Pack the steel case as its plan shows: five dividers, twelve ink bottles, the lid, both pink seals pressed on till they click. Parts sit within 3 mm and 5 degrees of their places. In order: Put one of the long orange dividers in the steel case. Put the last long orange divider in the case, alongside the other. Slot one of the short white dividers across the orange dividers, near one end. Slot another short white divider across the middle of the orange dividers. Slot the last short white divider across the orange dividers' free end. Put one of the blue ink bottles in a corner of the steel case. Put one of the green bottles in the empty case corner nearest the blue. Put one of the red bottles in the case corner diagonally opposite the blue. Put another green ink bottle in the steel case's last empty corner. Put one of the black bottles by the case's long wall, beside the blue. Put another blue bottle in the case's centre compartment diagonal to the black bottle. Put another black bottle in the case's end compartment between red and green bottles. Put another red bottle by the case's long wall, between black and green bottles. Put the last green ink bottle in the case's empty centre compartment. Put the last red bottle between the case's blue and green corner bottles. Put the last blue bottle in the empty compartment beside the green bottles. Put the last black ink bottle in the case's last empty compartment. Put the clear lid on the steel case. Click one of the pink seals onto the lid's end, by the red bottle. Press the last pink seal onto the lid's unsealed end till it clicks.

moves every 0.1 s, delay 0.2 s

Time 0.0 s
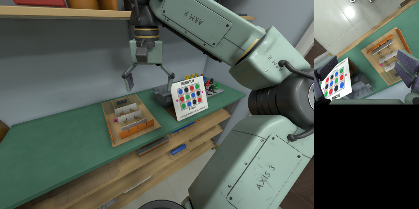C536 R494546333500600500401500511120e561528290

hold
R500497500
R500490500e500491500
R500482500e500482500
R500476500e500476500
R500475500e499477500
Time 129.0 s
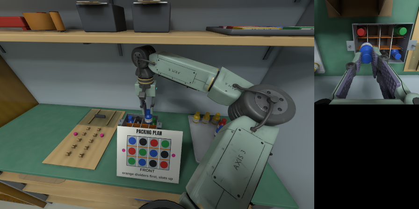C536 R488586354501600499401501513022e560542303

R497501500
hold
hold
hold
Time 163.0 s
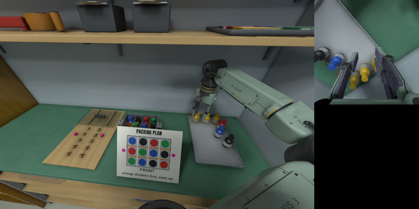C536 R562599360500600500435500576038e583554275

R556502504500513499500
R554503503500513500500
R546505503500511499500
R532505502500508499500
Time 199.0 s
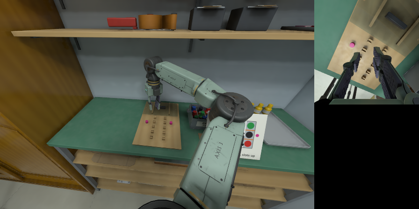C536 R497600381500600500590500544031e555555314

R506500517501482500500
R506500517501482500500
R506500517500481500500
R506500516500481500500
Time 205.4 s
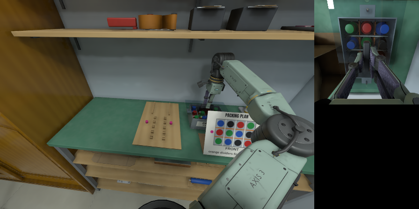C536 R575596378500600500511500599014e577556291

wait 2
R504504501
R507507501
R506507501500501501500
R503504500
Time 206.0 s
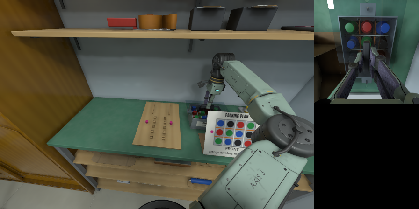C536 R576596378500600500511500599014e577557291

R500505499
R500508499
R500509500
R500508500
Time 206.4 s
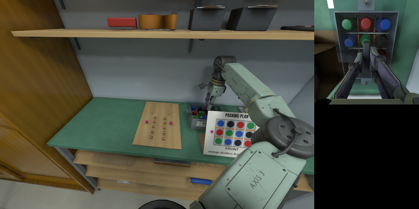C536 R577600379499600500512500599014e578559290

R500504500
R500501500
hold
hold
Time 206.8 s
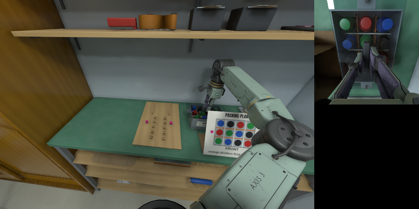C536 R577603379499600500512500599014e578560290

R500500500500500500510
hold
hold
hold
hold
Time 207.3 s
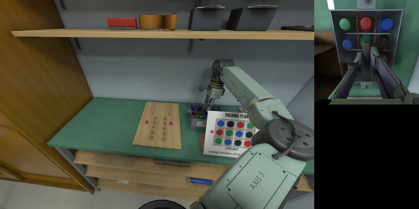C536 R577603379500600500512500599022e578560290

hold
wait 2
R500491500
R499483500500500500506
R492482499
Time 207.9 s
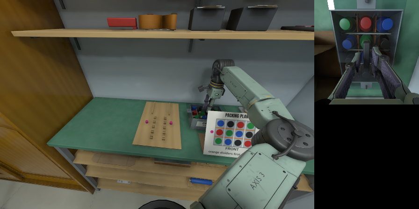C536 R577602379499600500512500599024e578560290

R483488498
R469493497
R457495495
R449497494
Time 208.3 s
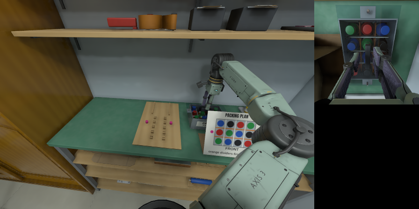C536 R571596378500600500512500599030e577556290

R448499494
R448503494
R447505494
R449510494
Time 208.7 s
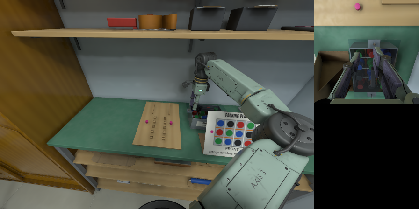C536 R549595375500600500512500599030e576555292

R452515494500499500500
R458523495
R467527496
R479528498
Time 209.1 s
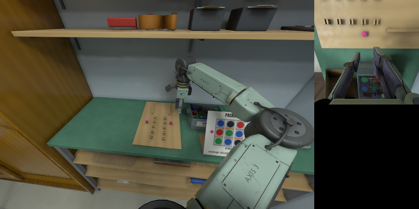C536 R531600373501600500511500599030e574555295

R490525499
R497515500
hold
hold
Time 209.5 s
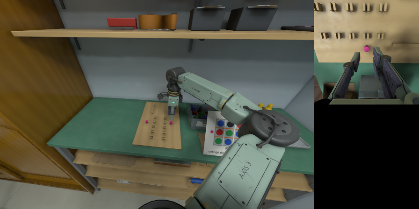C536 R523611372500600500511500599030e573559298

hold
R500500500
R500505500
R500514500
R501521500
R501521500
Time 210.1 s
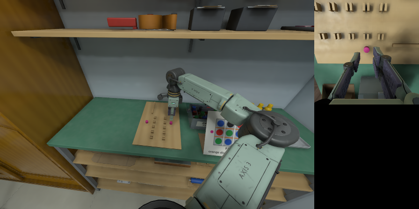C536 R523612373500600500511500599030e573560298

R501520499
R500517500
R500513500
hold
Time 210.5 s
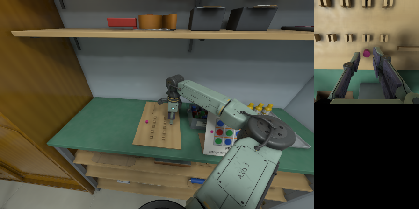C536 R523621372500600500511500599030e574565298

hold
hold
R500500500500500500470
hold
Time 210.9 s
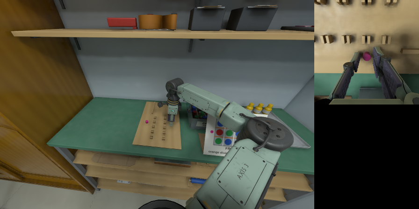C536 R523624372500600500511500599030e574566298

hold
hold
hold
hold
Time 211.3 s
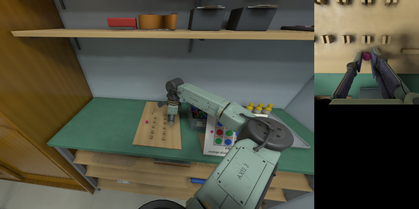C536 R523624372500600500511500599017e574566298

hold
hold
hold
hold
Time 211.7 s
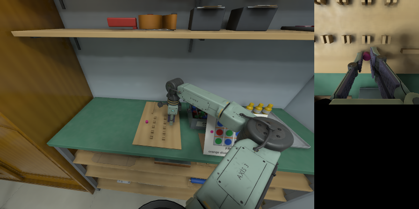C536 R523624372500600500511500599016e574566298

R500488500
R502475501
R506461502
R511456504
